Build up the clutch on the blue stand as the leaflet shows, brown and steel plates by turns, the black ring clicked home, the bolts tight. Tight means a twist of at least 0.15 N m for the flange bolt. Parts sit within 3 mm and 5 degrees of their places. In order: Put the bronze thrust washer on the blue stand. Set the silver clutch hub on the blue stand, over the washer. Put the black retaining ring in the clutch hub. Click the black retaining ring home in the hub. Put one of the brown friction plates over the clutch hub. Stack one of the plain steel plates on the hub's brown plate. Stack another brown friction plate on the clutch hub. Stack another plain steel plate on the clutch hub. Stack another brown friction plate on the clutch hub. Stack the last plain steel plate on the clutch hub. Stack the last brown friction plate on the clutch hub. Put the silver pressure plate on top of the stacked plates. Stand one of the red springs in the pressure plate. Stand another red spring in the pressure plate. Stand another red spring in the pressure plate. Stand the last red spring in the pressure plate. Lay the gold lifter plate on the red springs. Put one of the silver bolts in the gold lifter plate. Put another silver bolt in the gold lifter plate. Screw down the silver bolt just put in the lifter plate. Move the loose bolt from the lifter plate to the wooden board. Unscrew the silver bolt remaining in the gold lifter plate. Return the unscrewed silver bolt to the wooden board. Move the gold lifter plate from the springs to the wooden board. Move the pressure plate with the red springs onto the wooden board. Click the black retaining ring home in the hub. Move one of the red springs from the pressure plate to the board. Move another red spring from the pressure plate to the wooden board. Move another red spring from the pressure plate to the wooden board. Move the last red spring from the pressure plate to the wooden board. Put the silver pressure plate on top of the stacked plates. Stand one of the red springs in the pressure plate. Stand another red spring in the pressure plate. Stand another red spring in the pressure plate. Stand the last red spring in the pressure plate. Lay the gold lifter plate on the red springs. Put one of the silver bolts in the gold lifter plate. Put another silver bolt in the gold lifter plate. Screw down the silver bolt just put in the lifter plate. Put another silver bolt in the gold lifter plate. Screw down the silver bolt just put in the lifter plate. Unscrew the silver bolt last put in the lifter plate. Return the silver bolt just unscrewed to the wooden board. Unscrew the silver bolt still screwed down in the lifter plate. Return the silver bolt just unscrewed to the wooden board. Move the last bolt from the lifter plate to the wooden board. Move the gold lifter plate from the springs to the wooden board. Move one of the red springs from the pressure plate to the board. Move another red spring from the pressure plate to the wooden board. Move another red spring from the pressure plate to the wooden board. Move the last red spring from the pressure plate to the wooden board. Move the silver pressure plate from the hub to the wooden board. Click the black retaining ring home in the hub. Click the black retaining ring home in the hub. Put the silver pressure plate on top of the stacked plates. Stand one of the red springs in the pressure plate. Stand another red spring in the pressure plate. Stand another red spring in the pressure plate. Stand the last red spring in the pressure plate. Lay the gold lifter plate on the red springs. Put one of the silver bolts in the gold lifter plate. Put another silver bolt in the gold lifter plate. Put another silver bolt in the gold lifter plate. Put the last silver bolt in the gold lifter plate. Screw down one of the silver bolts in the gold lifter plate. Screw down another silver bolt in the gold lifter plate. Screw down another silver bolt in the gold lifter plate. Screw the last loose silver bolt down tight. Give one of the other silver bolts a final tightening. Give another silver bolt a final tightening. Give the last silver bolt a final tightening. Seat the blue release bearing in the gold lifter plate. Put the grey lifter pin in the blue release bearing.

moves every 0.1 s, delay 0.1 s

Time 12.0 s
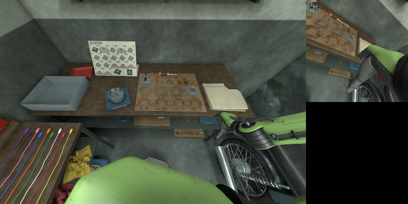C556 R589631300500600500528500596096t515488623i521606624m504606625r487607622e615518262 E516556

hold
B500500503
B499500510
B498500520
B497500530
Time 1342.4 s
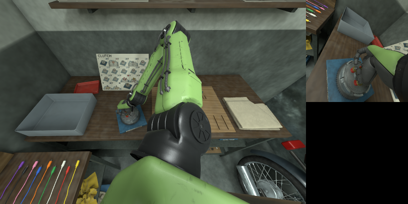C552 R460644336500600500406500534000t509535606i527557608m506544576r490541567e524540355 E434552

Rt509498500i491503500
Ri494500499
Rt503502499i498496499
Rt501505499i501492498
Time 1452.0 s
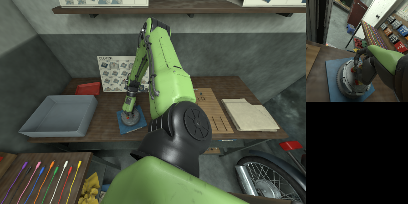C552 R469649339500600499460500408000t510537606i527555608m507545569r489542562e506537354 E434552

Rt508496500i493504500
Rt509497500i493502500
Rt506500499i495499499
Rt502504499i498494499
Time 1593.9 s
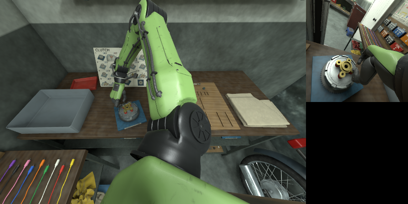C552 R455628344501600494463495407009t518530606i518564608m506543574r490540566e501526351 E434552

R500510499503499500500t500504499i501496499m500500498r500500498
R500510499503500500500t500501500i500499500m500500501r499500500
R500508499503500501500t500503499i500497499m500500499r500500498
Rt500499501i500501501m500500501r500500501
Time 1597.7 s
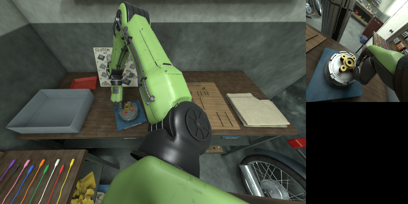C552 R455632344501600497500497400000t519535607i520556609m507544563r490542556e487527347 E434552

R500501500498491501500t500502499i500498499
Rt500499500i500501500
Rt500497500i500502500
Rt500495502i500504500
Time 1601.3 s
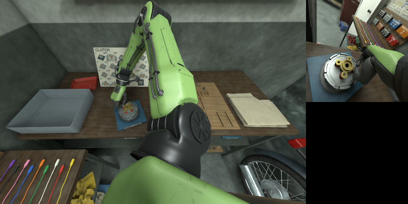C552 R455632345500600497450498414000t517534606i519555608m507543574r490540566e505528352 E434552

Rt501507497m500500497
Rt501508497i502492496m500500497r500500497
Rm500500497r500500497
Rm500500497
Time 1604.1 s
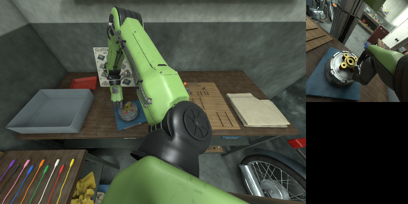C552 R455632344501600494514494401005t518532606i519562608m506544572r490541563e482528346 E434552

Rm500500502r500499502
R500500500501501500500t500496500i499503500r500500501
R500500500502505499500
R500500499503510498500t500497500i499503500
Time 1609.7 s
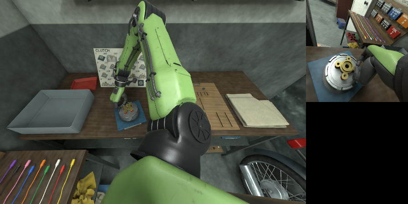C552 R455633345511599498442505419001t518534606i519555609m506544566r490542558e500527351 E434552

hold
hold
hold
hold
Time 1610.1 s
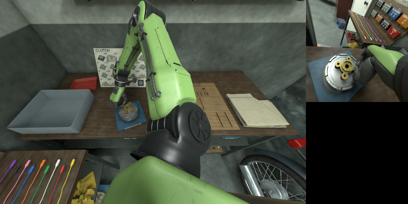C552 R455633345511599498442505419000t518534606i519555609m506544566r490542558e500527351 E434552

R500499499t500501500i501494497
R500497500e500497500
R500495500e500495500
Ri501494496
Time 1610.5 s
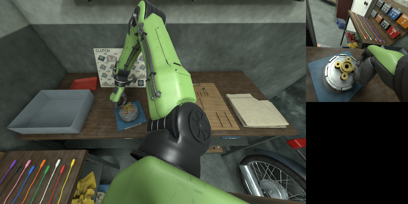C552 R455633345511599498442505419000t518534606i519555609m506544566r490542558e500527351 E434552

hold
hold
Rm500500501
Rt499500500i501495497r500499501
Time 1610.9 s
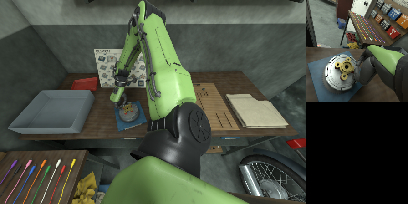C552 R455633345511599498442505419001t518534606i518555609m506544566r490542558e500527351 E434552

Rm500500502
hold
hold
hold
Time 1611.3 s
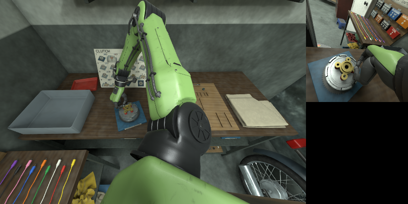C552 R455633345511599498442505419001t517533607i519555609m506544567r490541559e500527351 E434552

hold
R500501500
R500502500
R500503499
R499503500
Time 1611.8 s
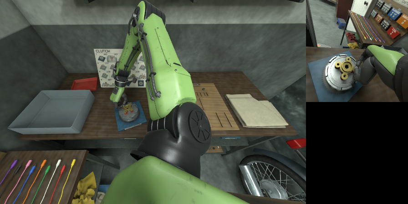C552 R455634345511599498442505419001t517533607i519555609m506544567r490541559e500527351 E434552

R499502500
R499501500
hold
hold
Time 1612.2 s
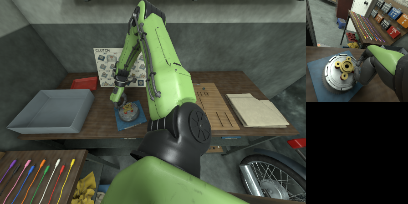C552 R455633345511599498442505419001t517533607i519555609m506544567r490541559e500527351 E434552

R500501500t501501500i501497498r500500501
Rt501500500i500499500r500500501
Rt500499500i500501500r500500499
Rt499497500i499503500r500500499
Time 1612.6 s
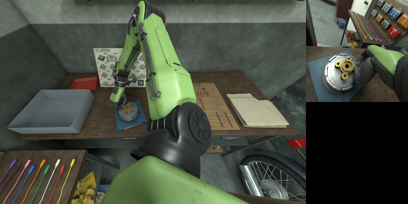C552 R455634345511599498442505419001t517533607i519555609m506544567r490541560e500527351 E434552

Rt500495501i500504499
Rt500494500i499507499r500500501
Ri499508499m500500502r500499504
Rt500500499m500500505r500499505
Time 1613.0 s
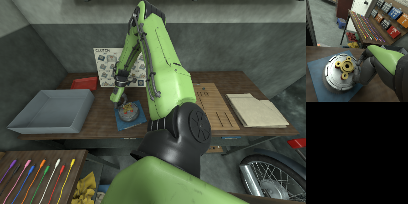C552 R455634345511599498442505419008t517529607i518559609m506544567r490541559e500527351 E434552

Rm500500505r500499505
Rm500500504
hold
Rr500500501
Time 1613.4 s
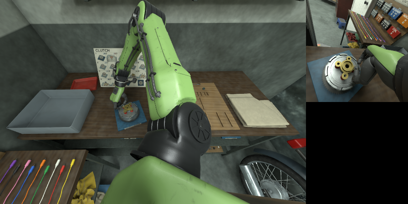C552 R455634345511599498442505419011t517528606i517566608m506544573r490540565e500527351 E434552

Rm500500501
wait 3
R500501500
R501502499500501500500
R501502499
hold
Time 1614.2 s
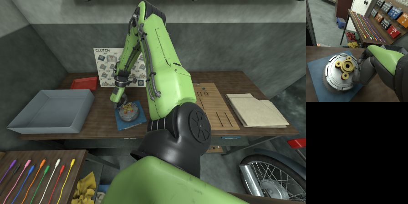C552 R455634345511599498441505419011t517529606i517566608m506543574r490540566e500527351 E434552

R500501500
hold
hold
Rt501504500i501495499
Rt501505500i501494499
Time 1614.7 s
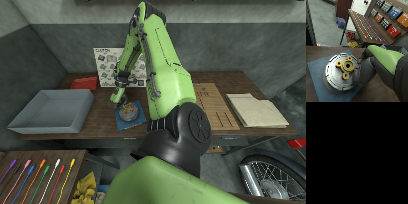C552 R455634345511599498441505419011t517529606i517566608m506543574r490540566e500527351 E434552

Rt500504500
Rt500502500i501495500
Ri500496500
Rt500497500i500495500
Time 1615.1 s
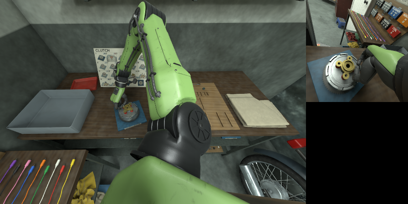C552 R455634345511599498441505419003t518533606i519559608m506543574r490540566e500527351 E434552

Ri500495500
Rt500501499i500499499
Rt500505498i500498498m500500498r500501498
Rm500500497r500500497
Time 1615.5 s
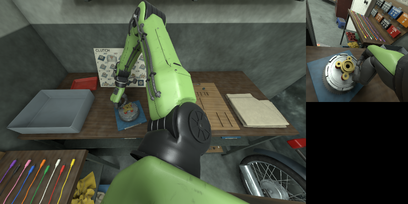C552 R455634345511599498441505419003t518532606i519556608m506543574r490540566e500527351 E434552

Rt500504499i500497499m500500497
Rt500504499i501495498m500500497r500500497
Rm500500497r500500497
Rm500500497
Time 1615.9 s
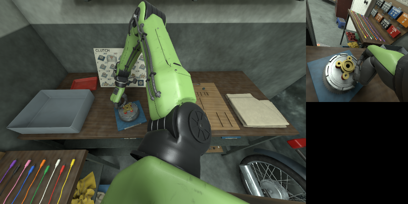C552 R455634345511599498441505419001t517534606i519556608m506544570r490540562e500527351 E434552

Ri501496498m500500497r500500497
R500500500
Rm500500497r500501497
R500499500
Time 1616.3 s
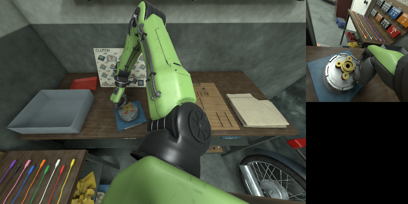C552 R455634345511599498441505419001t518534607i519556608m507544567r490540559e500527351 E434552

R500497500m500500497
R500496500m500501498r499501499
R499496500
Rt501505497i501494497m500501499r500501499e499496500
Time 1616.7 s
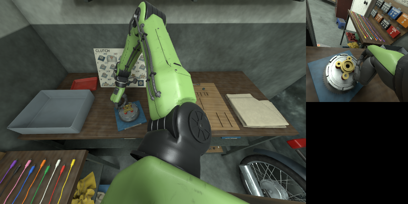C552 R455634344511599497441505419002t517534607i519557608m507544564r490542557e500527351 E434552

R500500499500500500500r500501499
R501502499
hold
hold
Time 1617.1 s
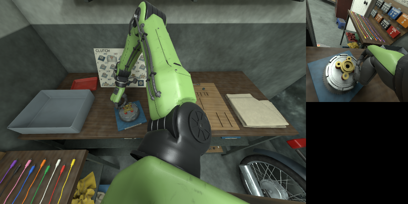C552 R455634345511599497441505419002t518534606i519556608m507545563r490543556e500527351 E434552

hold
hold
hold
hold
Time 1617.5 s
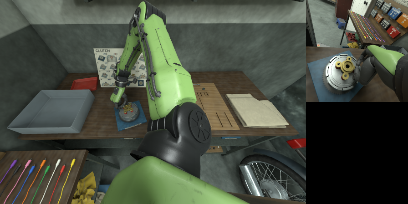C552 R455634345511599497441505419002t518534606i519556608m507545563r490543556e500527351 E434552

R500498500
R500493500e500493500
R500489500e500489500
R501491499e500490500
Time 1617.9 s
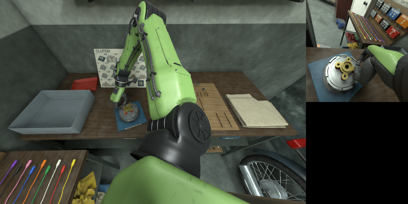C552 R455634345511599497441504419002t518534606i519556608m507545563r490543556e500528351 E434552

R501496499
hold
hold
hold
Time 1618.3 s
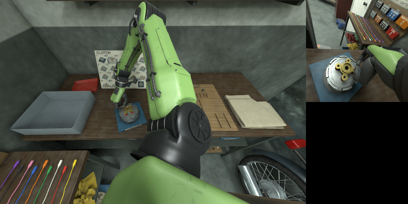C552 R456634344511599497441504419002t518534606i519556608m507545563r490543556e500527351 E434552

hold
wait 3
R500498500
R500491500e500491500
R500483499e500483500
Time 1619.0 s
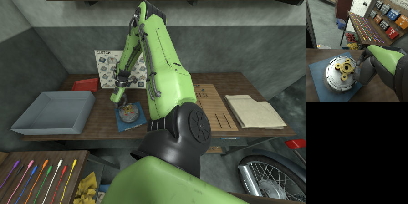C552 R455634345511599497441504419002t518534606i519556608m507545563r490543556e500527351 E434552

R500478499e500479500
R500478499e500478500
R500482500e500482500
R501490500e500490500
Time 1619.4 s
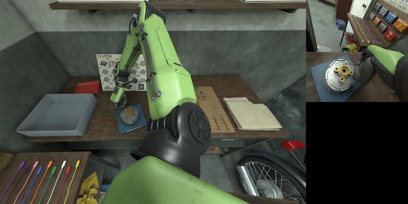C552 R455634345511599497441504419002t518534606i519556608m507545563r490543556e500527351 E434552

hold
hold
R499500500
hold
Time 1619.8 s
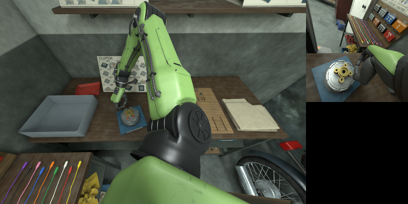C552 R456634344511599497441505419002t518534606i519556608m507545563r490543556e500528351 E434552

hold
R504504505499502500500
R511510513499505500500
R519517522498508500500
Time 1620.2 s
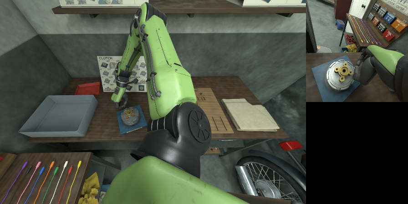C552 R457635346511599497439504421002t518534606i519556608m507545563r490543556e501528352 E434552

R526521527498511499500
R532522529498513499500
R535521530499513499500
R537519529500513499500
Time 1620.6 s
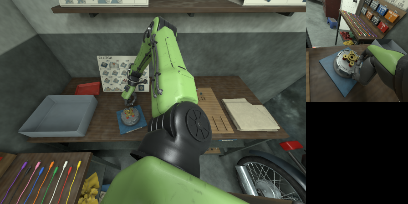C552 R469644357511599491427502432002t518534606i519556608m507545563r490543556e511537354 E434552

R538517528500513498500
R540515527500514498500
R542514526500514498500
R543512524500514498500
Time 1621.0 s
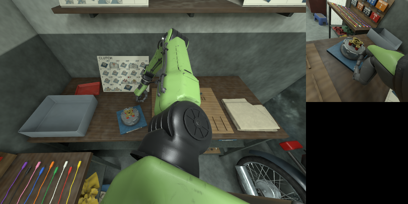C552 R486651370510599488414503448002t518534606i519556608m507545563r490543556e524546355 E434552

R544511523500514498500
R545509521500514498500
R545508520500514498500
R546506519500515498500
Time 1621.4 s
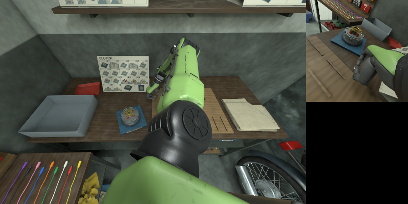C552 R505656379510598486405505468002t518534606i519556608m507545563r490543556e536553353 E434552

R547505517500515497500
R549505515500515497500
R549504513501516497500
R544505511501515497500
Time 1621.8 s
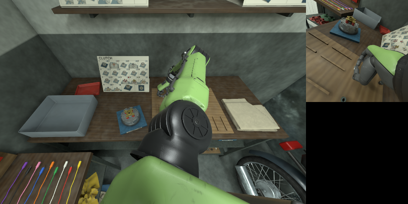C552 R527658386510598484401508490002t518534606i519556608m507545563r490543556e547558350 E434552

R538506507501514498500
R529507504501511498500
R520506502502508498500
R512505501502505498500
